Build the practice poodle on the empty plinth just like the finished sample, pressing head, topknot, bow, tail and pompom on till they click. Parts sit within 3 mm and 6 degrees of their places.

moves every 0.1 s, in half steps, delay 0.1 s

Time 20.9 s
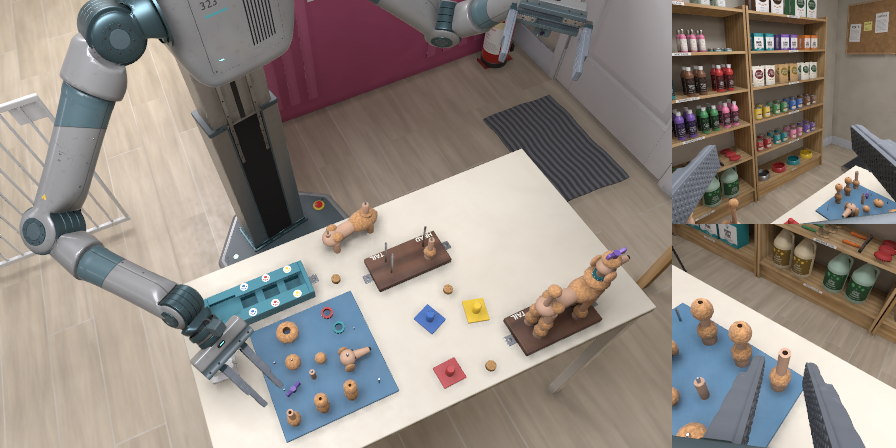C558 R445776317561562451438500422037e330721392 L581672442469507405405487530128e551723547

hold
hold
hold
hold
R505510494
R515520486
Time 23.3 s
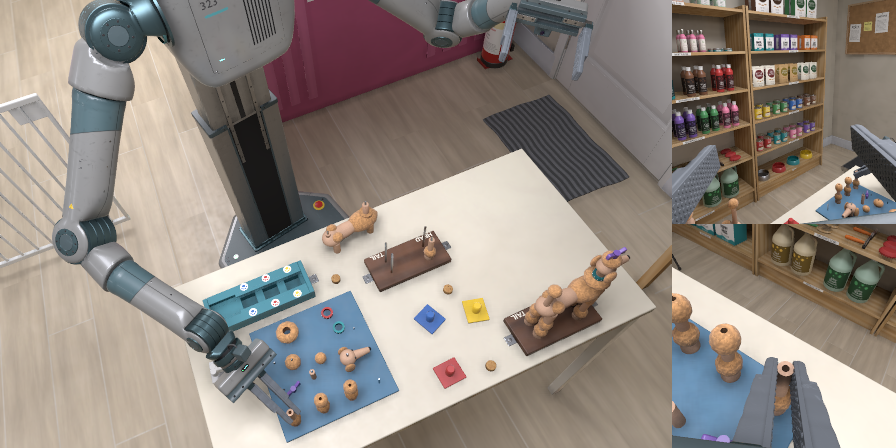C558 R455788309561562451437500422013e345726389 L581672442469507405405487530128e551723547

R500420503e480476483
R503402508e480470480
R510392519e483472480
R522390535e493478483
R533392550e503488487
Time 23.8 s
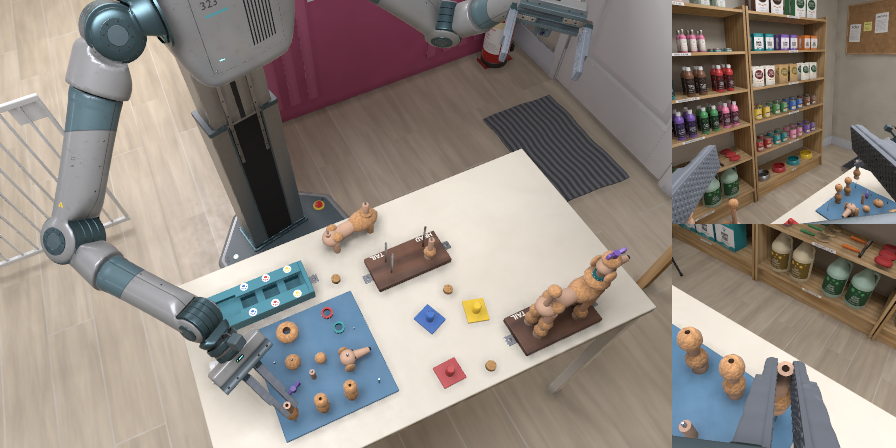C558 R456772310561562451437500422013e341722386 L580672442469507405405487530128e551723547

R544392562e516496488
R549396569e526500488
R552402574e537504487
R555410580e547508488
R561418585e560514489
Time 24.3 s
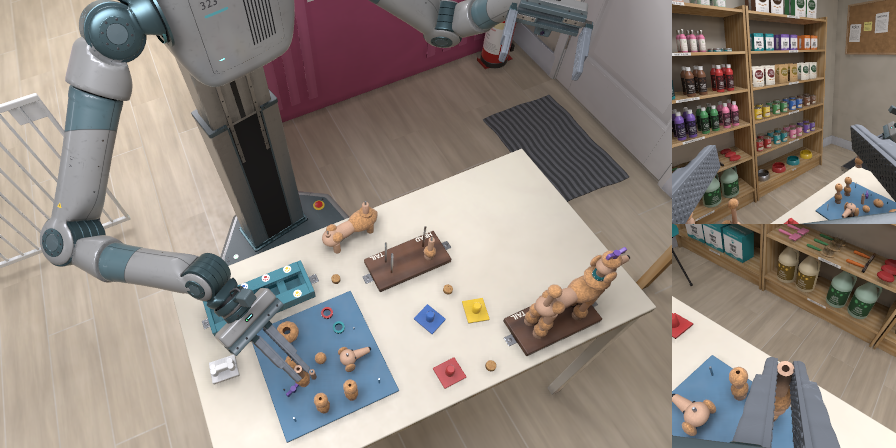C558 R465750323561562451437500422013e344721384 L581672442469507405405487530128e551723547

R565432593
R569442597
R571456601500498500500
R571466601
R560478586e575514499
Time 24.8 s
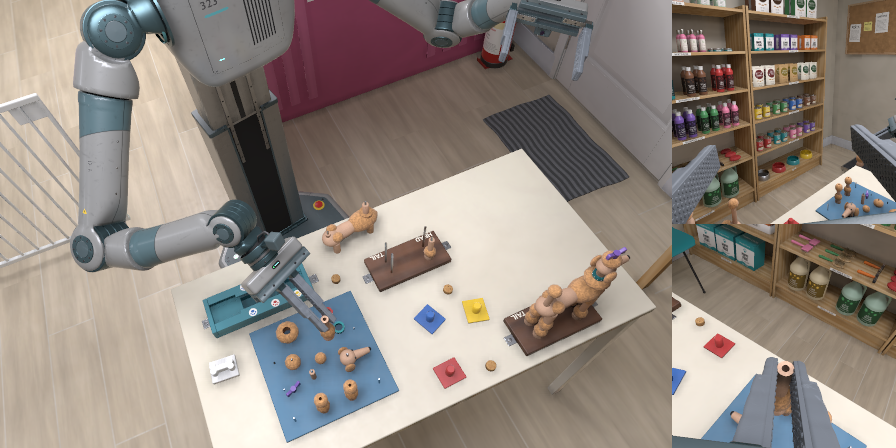C558 R477736340561562451437500422013e359725383 L581672442469507405405487530128e551723547

R550482570e545462454
R539486555e525402408
R532490549501498498500e520360385
R527494548e532344387
R528496550e551346404
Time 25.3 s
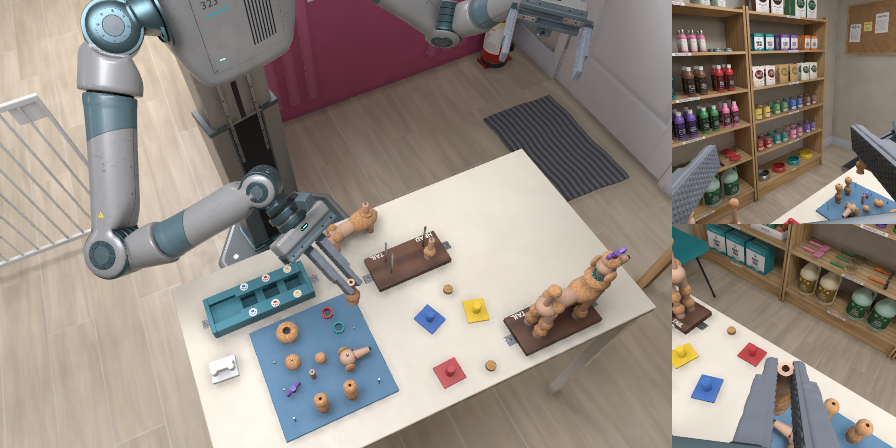C558 R491732359561561450438499422013e371715373 L581672443469507405405487530128e551723547

R531494553e569368430
R532492554e575400454
R543490566e598428476
R557490584e619456494
R568498599e639462507
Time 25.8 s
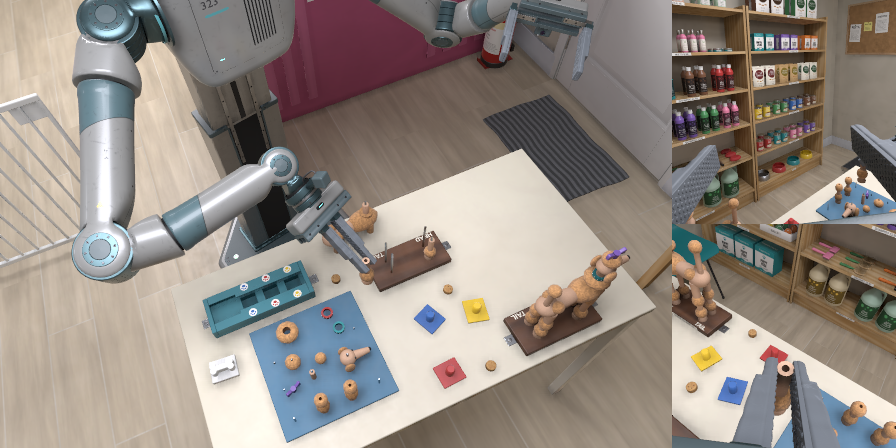C558 R499731370562562451438500421013e385690358 L581672443469507405405487530128e551723547

R573508605e647464519
R573524605e651454528
R568542601e646456536
R562560593500498500500e638458546
R557572587e630466555
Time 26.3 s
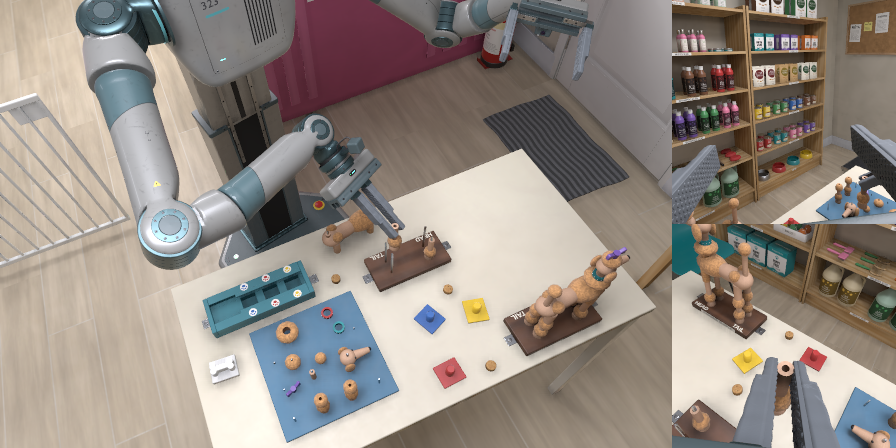C558 R515734392562562451438500421013e416682363 L581672443469507405405487530128e551723547

R554580581e622476564
R552584580e611492570
R552576580e598514577
R554562581e580528575
R545540571
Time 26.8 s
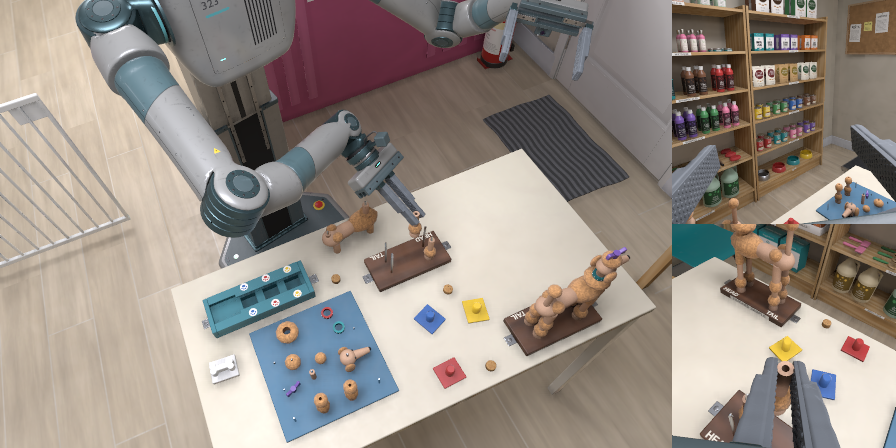C558 R527751410562562452439500421013e442678377 L581672442469507405405487530128e551723547

R532524552500498500500
R516510530
hold
hold
hold
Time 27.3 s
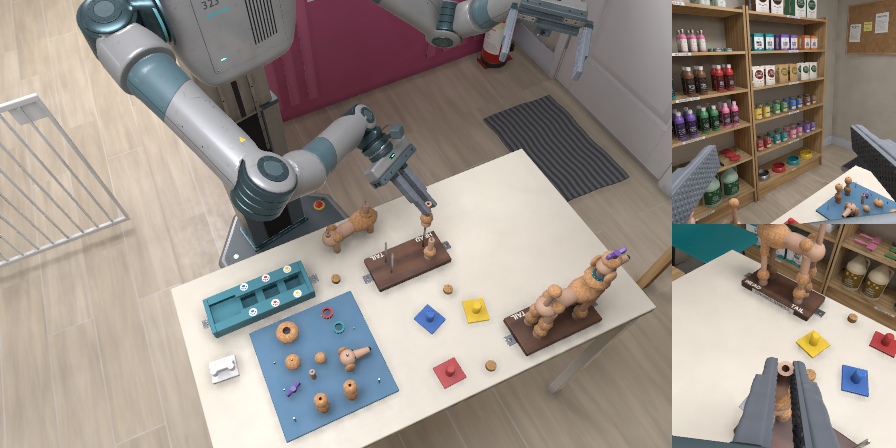C558 R534757420562562452439500421013e450683386 L581672443469507405405487530128e551723547

hold
R496508502e505500504
R496518502e506498505
R497522500e509496508
R497522500e511500512
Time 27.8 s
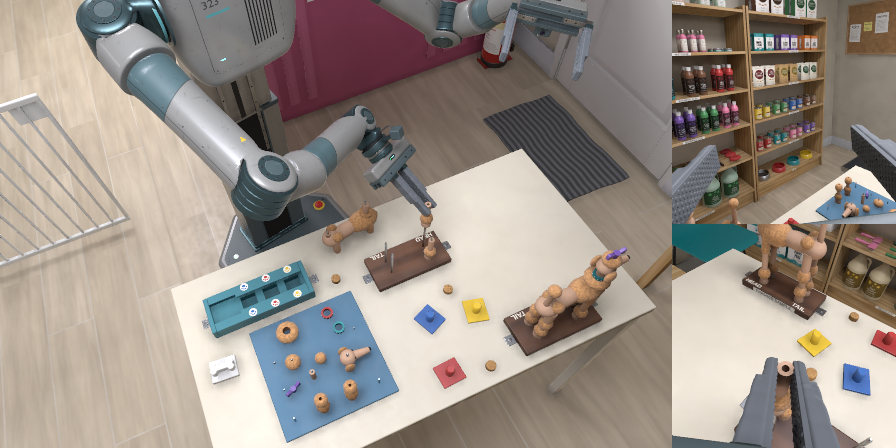C558 R534759420563562452439500420013e451683387 L581672443469507405405487530128e551723547

R497528500e512500513
R497536500e515498516
R497552500502500501500e523500525
R497566500e528500532
R496574502e533502539
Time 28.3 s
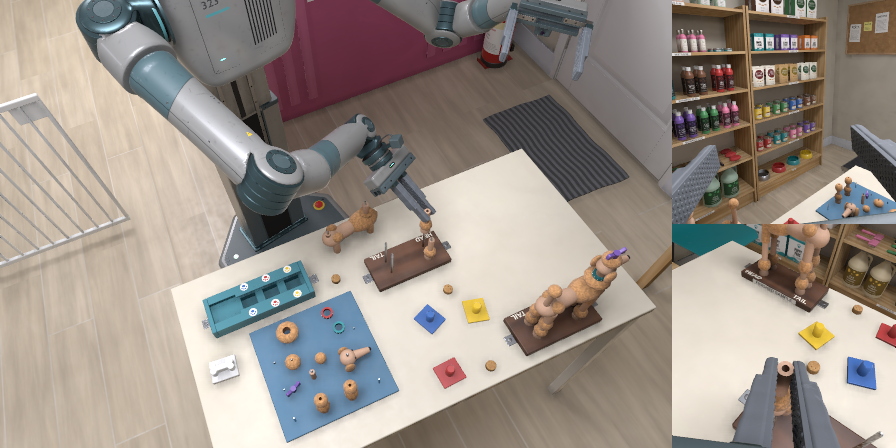C558 R534766420562562452439500421013e454683390 L581672442469507405405487530128e551723547

R496576502e531510543
R496568502e527512539
R496556502e521512534
R496540502e515510526
R496526502e510510519
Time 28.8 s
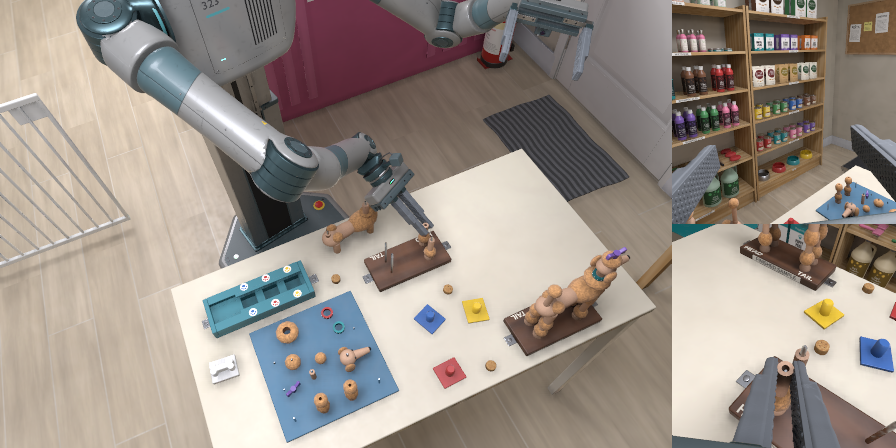C558 R534782420562562452439500421013e460684398 L581672443469507405405487530128e551723547

Re505506510
hold
hold
hold
R499500502500500500516
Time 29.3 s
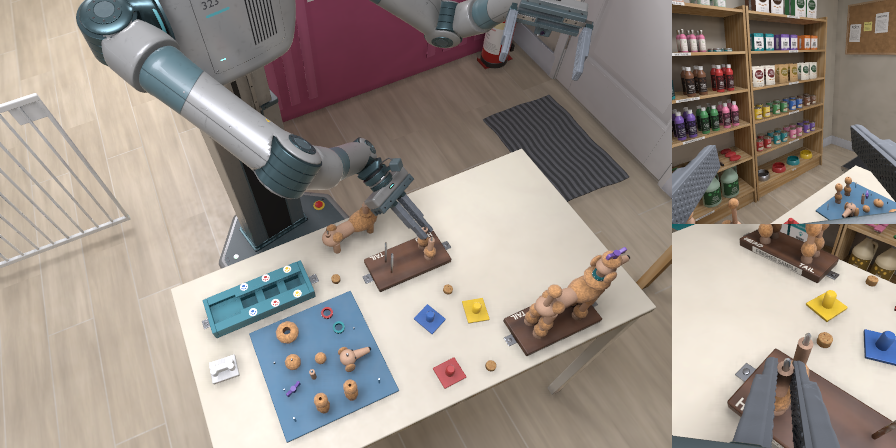C558 R534786420562562452439500421013e461685400 L581672442469507405405487530128e551723547

hold
R497498500
hold
hold
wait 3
R496478502503500503500e493492486
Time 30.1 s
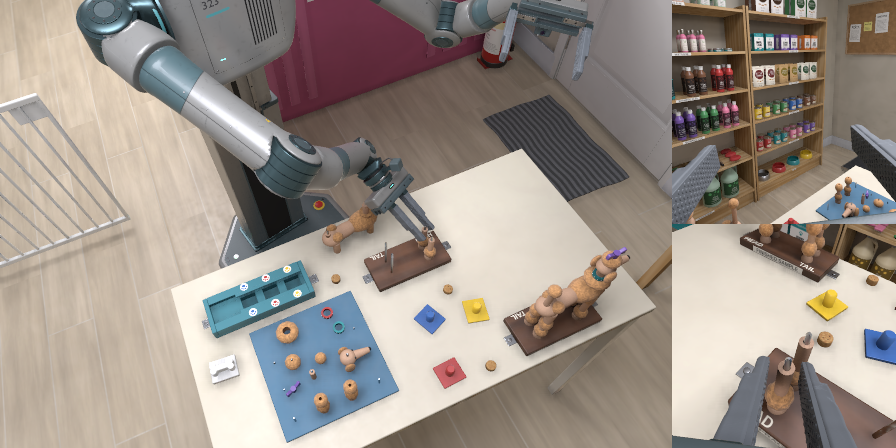C558 R534786420562562452439500421029e461685400 L581672443469507405405487530128e551723547

R493456502505500507500e487478470
R487428497508502509500
R479418487509504511503
R463432454506510508500
R445460423503518505505e465462446
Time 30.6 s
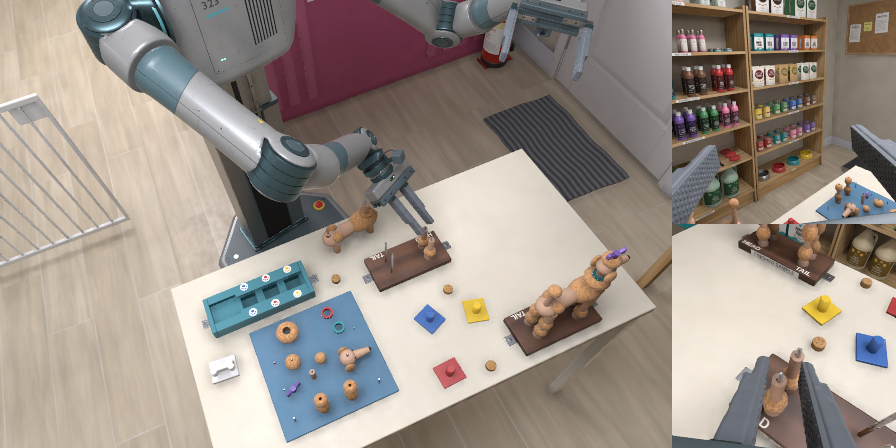C558 R533776420558567454438500421031e458679393 L581672442469507405405487530128e551723547

R435482398500524500500e453476441
R428490387498526499500e449488445
R427494386497526497500e445490444
R427494386496526499505e442494447
R427494386496526499500e443492450
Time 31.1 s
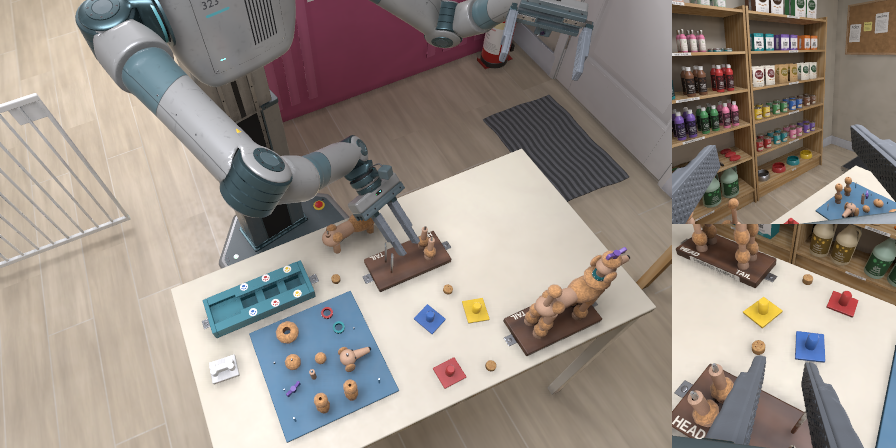C558 R520771399549568446427500432036e448673380 L581672442469507405405487530128e551723547

R427494386497526497503e443490453
R427494386495526496500
R427496386495526496503
R427496386496526499500e439492460
R427494386496526499503e439492463
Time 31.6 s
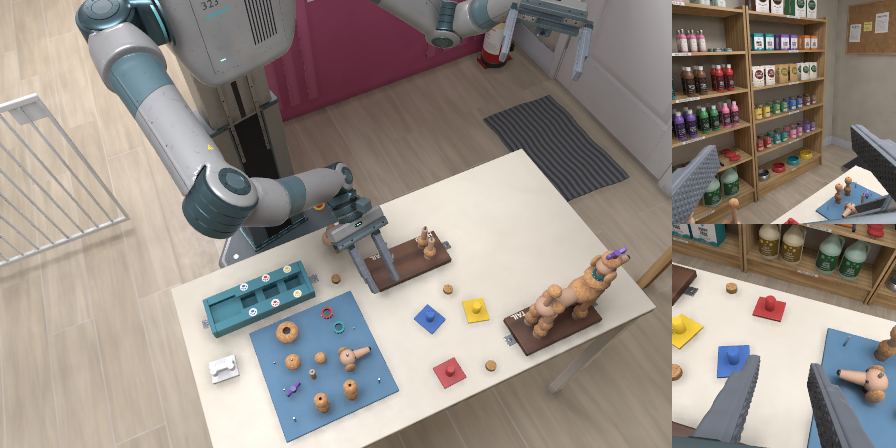C558 R505770375539566436415499447047e435671369 L581672443469507405405487530128e551723547

R425494388496526499500e442488466
R425494388497528497503e441488467
R425494388497528497500e441490470
R430500392497526497500e443496474
R447522406497520497500e459514486
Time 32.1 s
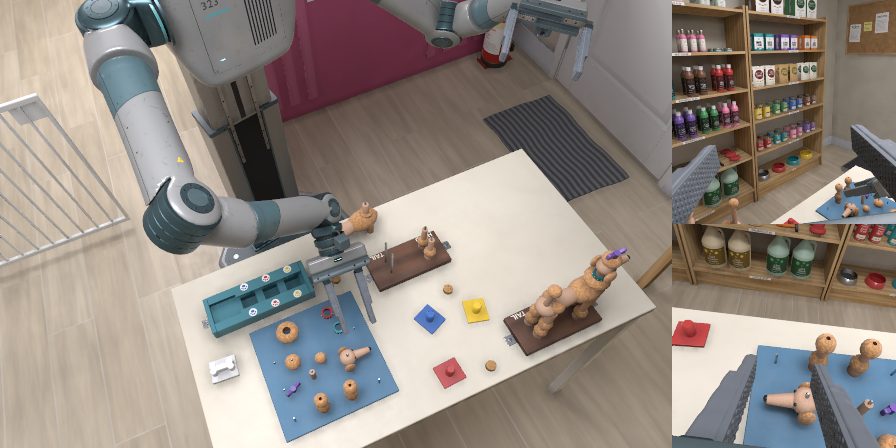C558 R489769350526564428406500465053e421668361 L581672443469507405405487530128e551723547

R465544425e479530497
R484550452498506499500
R495540472
R499522489
hold
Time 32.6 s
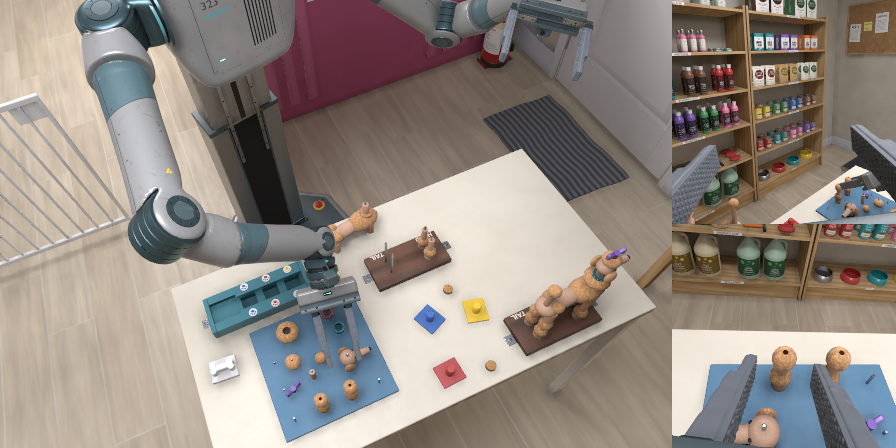C558 R483776335520563425403500474053e416673360 L581672442469507405405487530128e551723547

hold
hold
R499510489
R503522479
R505532467
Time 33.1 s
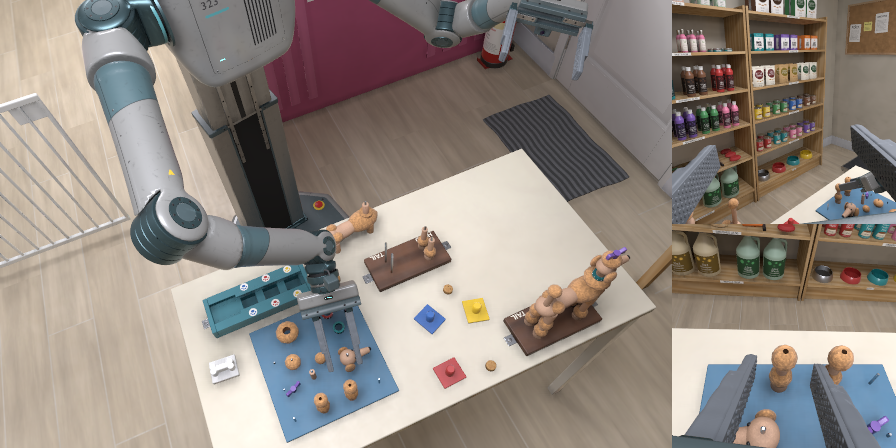C558 R483779333520563425403500474053e416674360 L581672443469507405405487530128e551723547

R506536463
R506534460
R507532461500500500500
R505524470e514518512
R503516479
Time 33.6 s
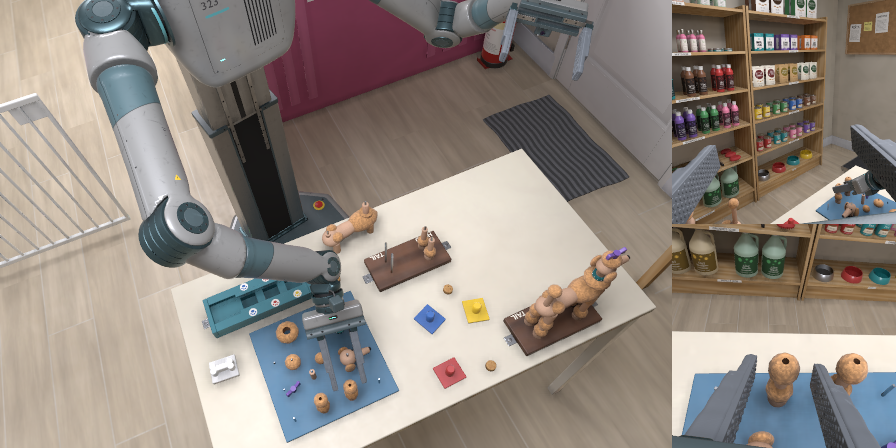C558 R485787325520563424403500475053e416680362 L581672442469507405405487530128e551723547

R501508490
hold
hold
hold
R497498500500500500460
R497498500500500500460
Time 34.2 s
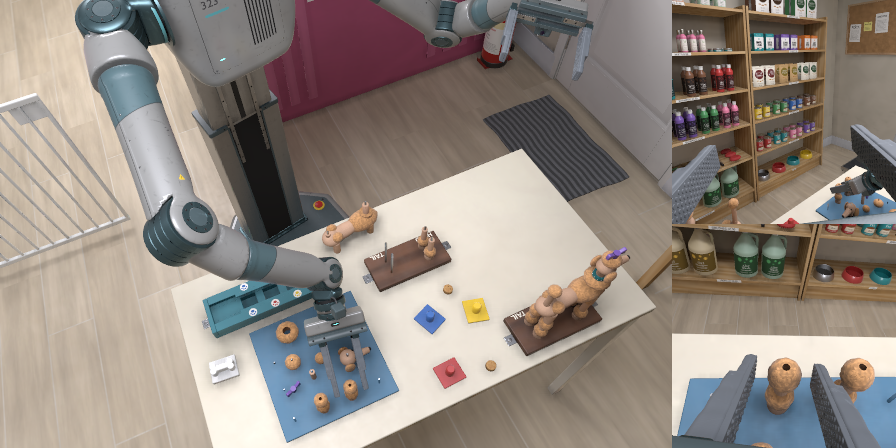C558 R486789323520563425403500475053e418681363 L581672443469507405405487530128e551723547

R497498500500500500460
R497498500500500500490
R497498500500500500490
R497498500500500500490
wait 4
R497474500
R499450502
R500420506e491442479
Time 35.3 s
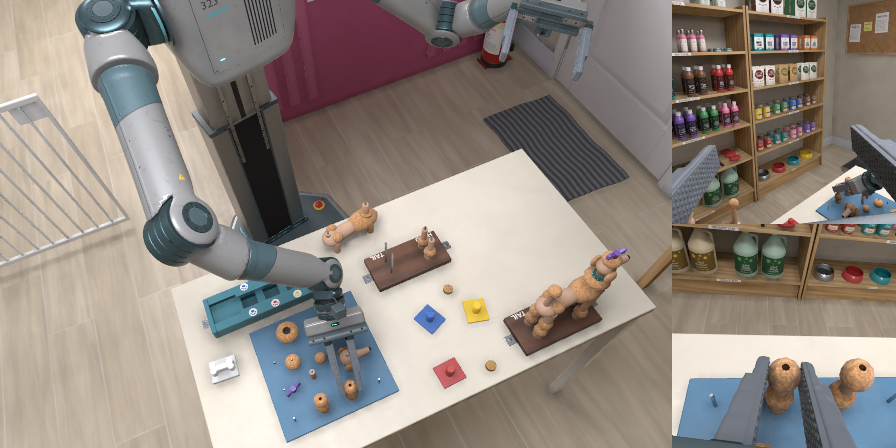C558 R486788323520563425403500475029e418681363 L581672442469507405405487530128e551723547

R504404517500498500500e494430479
R512408545500496500500e502434486
R522424575500492500500e518450497
R533444603500490500500e535470509
R538460618500488500500e548484518
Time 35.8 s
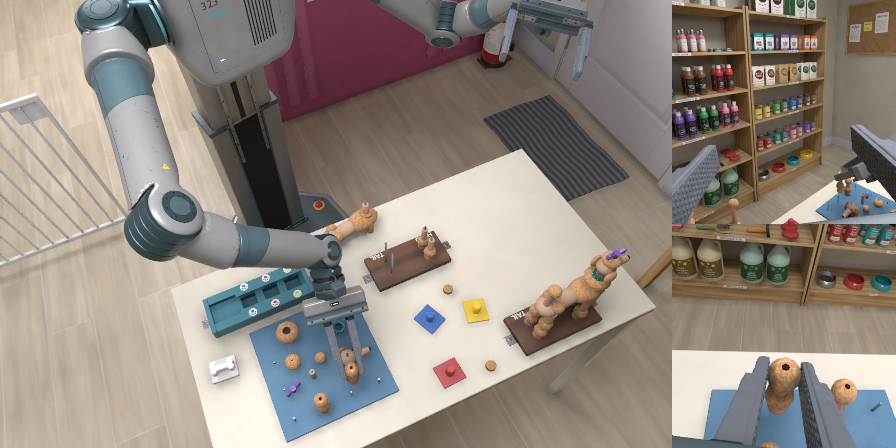C558 R488770329522563425404500472029e416668359 L581672442469507405405487530128e551723547

R541466623500486500500e554492523
R543470627500486500500e560496528
R540470628500486500500e560500531
R540470628500486500500e565500535
R540470628500486500500e567502539
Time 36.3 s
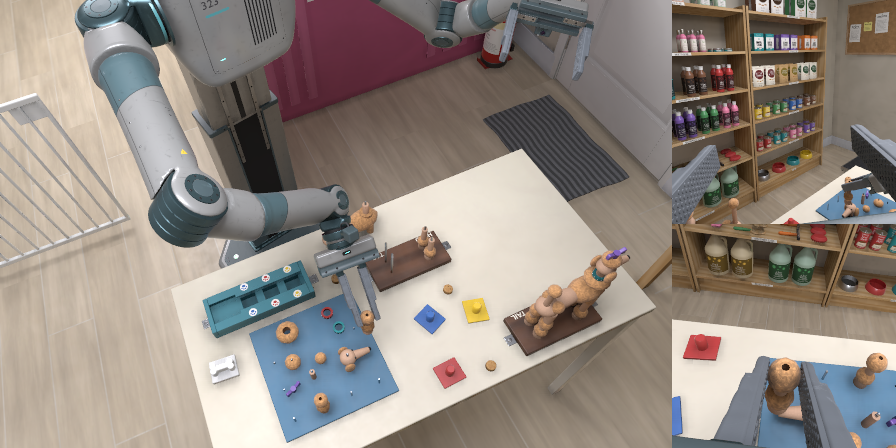C558 R497763355529563428407500463029e427665364 L581672443469507405405487530128e551723547

R542470629500486500500e568504543
R543470627500486500500e567508548
R540476625500486500500e569508552
R538486621500488500500e566518555
R533500608500490500500e562524557
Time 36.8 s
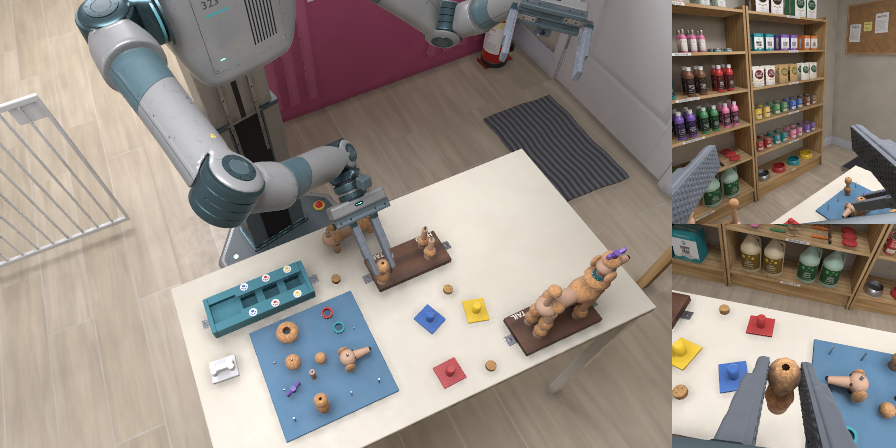C558 R507757383536563431412500453029e442665373 L581672443469507405405487530128e551723547

R526508586501492498500e549522548
R517508557500494497500e532518533
R508506531
hold
hold
